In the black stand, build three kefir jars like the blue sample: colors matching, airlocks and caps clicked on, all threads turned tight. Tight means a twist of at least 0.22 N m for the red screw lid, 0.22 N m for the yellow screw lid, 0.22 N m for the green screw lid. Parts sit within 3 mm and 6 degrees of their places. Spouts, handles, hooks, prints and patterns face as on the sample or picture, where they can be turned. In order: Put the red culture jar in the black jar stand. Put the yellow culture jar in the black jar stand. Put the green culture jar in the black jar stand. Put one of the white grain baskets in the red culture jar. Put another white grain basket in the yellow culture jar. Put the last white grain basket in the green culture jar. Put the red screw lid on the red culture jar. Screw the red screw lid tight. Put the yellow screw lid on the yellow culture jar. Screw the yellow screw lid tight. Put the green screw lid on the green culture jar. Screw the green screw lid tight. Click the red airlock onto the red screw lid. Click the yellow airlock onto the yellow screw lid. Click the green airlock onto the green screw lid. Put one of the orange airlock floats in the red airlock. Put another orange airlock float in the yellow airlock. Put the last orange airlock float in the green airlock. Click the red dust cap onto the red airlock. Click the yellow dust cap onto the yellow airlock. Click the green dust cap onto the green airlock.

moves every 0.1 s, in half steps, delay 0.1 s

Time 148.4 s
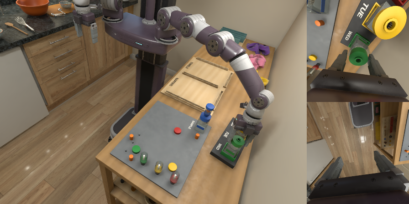C543 R427609479500600500585500448094e442503526 L610660370496599485596500472062e575575429

L498480504500496500500
L496458506500488500500
L492422510498470500500
L487394513496456500500
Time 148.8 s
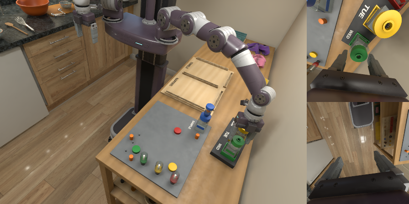C543 R427609478500600500585500448094e442503526 L610655370497599484598500480062e575570430

L463392528494450500500
L436410541490450500500
Re500502500 L404452541490456500500e441384529
L381496532490464500500
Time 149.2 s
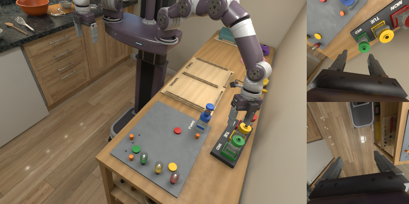C543 R427609479500600500585500448094e442503526 L600634376505597477599499516062e567542436

L376532510490468498500
L377554486490474496500
L380560462490494496500
L387560443488512499500
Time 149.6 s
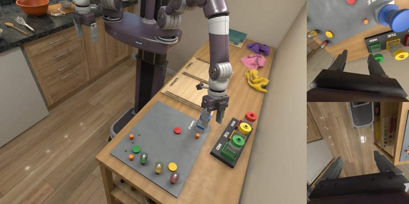C543 R427609479500600500585500448094e442503526 L573642376512595471593499536062e552533434

L398558425488522499500
L406556410488524497500
L419546396486522497500
L430538385486516499500
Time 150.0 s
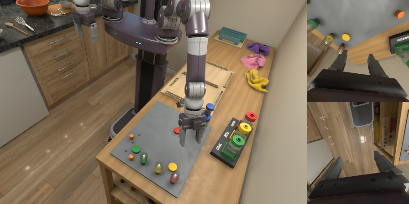C543 R427609478500600500585500448094e442503526 L552655358509592462598499522062e541546424

L448530386488496499500
L467520395490476498500
L486512425492464498500
L498508458494460498500
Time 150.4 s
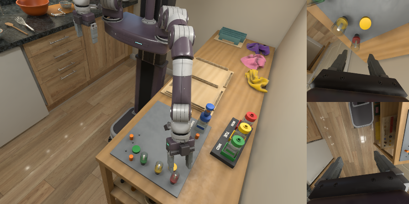C543 R427609478500600500585500448094e442503526 L542662334514589457596500530062e532567416

L501506482496474500500
L502502496496490500500
hold
L502498502
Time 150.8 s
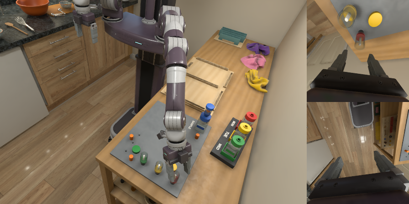C543 R427609478500600500585500448094e442503526 L542664330520588458590500544062e529578414

hold
hold
hold
hold
hold
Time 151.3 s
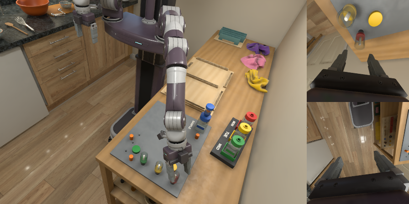C543 R427609478500600500585500448094e442503526 L542664330521588458590500544062e529579414

hold
L500496504
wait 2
L493508514500502500486
L489522523500506500500
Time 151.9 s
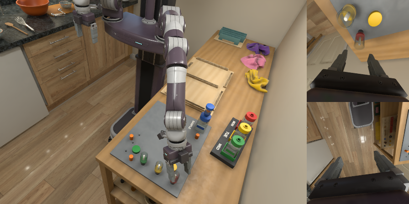C543 R427609478500600500585500448094e442503526 L542664330521588458590500544062e529578415

L491534518500506498500
L496540510502506498500
L498528506
L498512502500502500500
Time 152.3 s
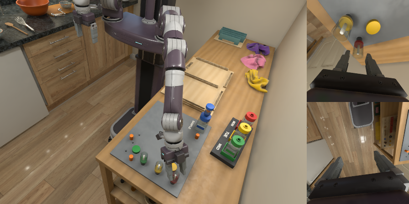C543 R427609479500600500585500448094e442503526 L541671333519588457591499540048e528581415

L498502502
hold
hold
L500496504498500500469
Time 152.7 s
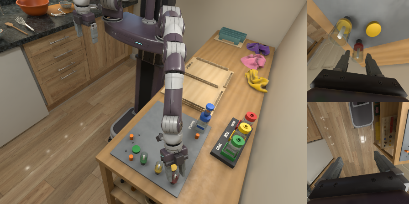C543 R427609478500600500585500448094e442503526 L540673333519588457592499540048e528583415

hold
hold
hold
L498490502
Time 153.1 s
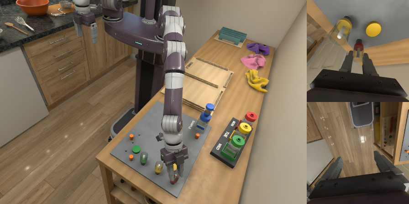C543 R427609478500600500585500448094e442503526 L541673333519588457592500540031e529583415

L498474502
L504450506
L513424511
L531412527
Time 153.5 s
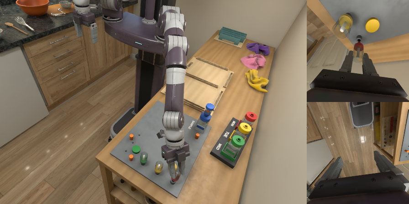C543 R427609478500600500585500448094e442503526 L541666333519588456592500540031e529577415

L560414549
L583424564502498502500
L594438572
L600448575502496500500
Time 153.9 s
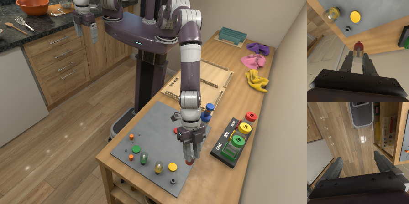C543 R427609479500600500585500448094e442503526 L555649343518588456592501540031e536555420

L602456577
L602462579
L604466579500496498500
L606470579
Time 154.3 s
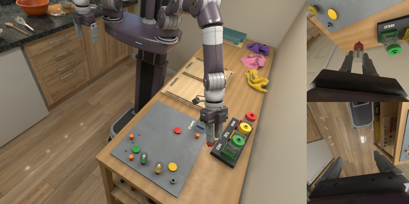C543 R427609478500600500585500448094e442503526 L577640360519588457591501541031e549540429

L608474579502496500500
L608478581
L608480581500498500500
Re500502500 L608482583e559492551
